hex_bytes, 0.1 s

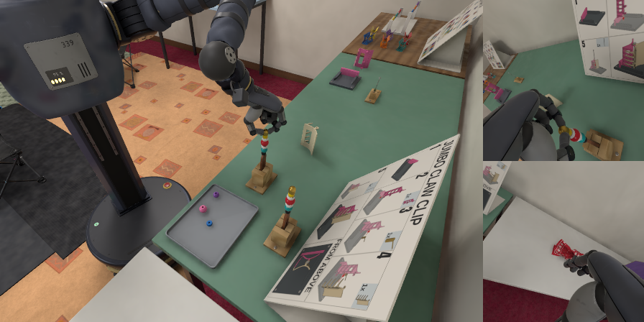R -458 200 176, 0 100 0, 63 0 -77, 96, tips 15 -12 123, 21 106 124, 4 106 125, -13 107 122, -28 104 102. L 55 405 504, 0 100 0, -96 0 -26, 2, tips 18 -34 106, 18 -58 108, 7 -44 63, -10 -42 57, -22 -41 51. Base. Camera 584, -1 70 71, 100 1 0

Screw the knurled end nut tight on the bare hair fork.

8008008008008008000008008008008008008008008008008008008008008008008047F87FE7FE7FDA3BFFF8008008008008008008008008008027EE7F4800800800800800800
